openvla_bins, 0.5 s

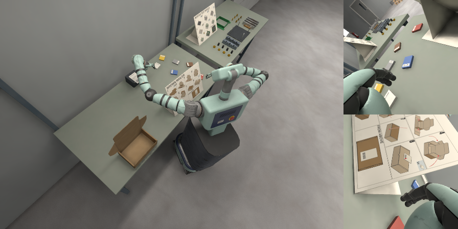R 378 -341 1558, -14 32 94, -98 -15 -10, 81, tips 13 -10 103, 18 89 104, 4 89 105. L -199 -370 1423, -11 48 87, -73 56 -40, 81, tips 12 23 96, 18 -102 96, 3 -103 97. Base. Camera 2045, 11 -48 -87

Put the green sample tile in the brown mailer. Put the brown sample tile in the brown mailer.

107 79 152 116 150 177 255 128 123 126 128 133 126 128 133 126 110 168 160 128 128 128 255 128 128 128 128 128 128 128 128 128 128 128 128
